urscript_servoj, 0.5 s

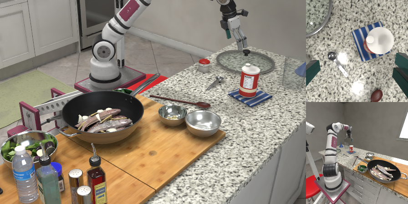R joints -45 33 -36 67 34 72 130, 855 311 260, 17 29 -94, 85 -52 0, 120. Torso joints 388. Camera 1673 -1288 955, -55 67 -50, 77 64 2
servoj([-0.7884, 0.5830, -0.6361, 1.1724, 0.5966, 1.2581, 2.2752])
rq_move(0)
set_torso([0.388])

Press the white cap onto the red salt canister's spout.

servoj([-0.7908, 0.5657, -0.6345, 1.1935, 0.6011, 1.2481, 2.2684])
